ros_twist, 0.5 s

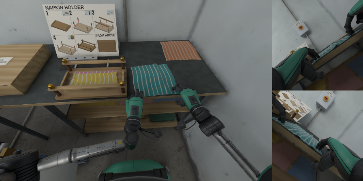R 463 -248 -10, 63 9 -77, 76 13 64, 54, tips 15 14 124, 24 82 125, 7 83 126, -10 40 66, -22 39 59. L 454 -46 -15, 75 -12 -65, -64 8 -76, 52, tips 15 -14 124, 24 -81 126, 6 -82 126, -10 -40 66, -21 -39 60. Base. Head -4 44. Camera 144 -6 468, 61 -5 -79, -7 -100 1

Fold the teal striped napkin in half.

right_twist: {linear: {x: -0.024, y: -0.001, z: -0.012}, angular: {x: 0.06, y: -0.35, z: 0.01}}
right_gripper: {position: 0.050}
right_thumb: {thumb_x: 0.000, thumb_y: 0.000, thumb_z: 0.000}
right_index: {index_x: 0.000, index_y: -0.003, index_z: 0.001}
right_middle: {middle_x: -0.002, middle_y: -0.004, middle_z: -0.001}
right_ring: {ring_x: 0.000, ring_y: 0.000, ring_z: 0.000}
right_little: {little_x: 0.000, little_y: 0.000, little_z: 0.000}
left_twist: {linear: {x: -0.014, y: 0.001, z: -0.004}, angular: {x: -0.03, y: -0.17, z: 0.00}}
left_gripper: {position: 0.037}
left_thumb: {thumb_x: 0.000, thumb_y: 0.000, thumb_z: 0.000}
left_index: {index_x: 0.001, index_y: 0.004, index_z: -0.002}
left_middle: {middle_x: 0.002, middle_y: 0.004, middle_z: -0.003}
left_ring: {ring_x: 0.000, ring_y: 0.000, ring_z: 0.000}
left_little: {little_x: 0.000, little_y: 0.000, little_z: 0.000}
cmd_vel: {linear: {x: 0.000, y: 0.000}, angular: {z: 0.000}}
head: {pan: 0.00, tilt: 0.00}
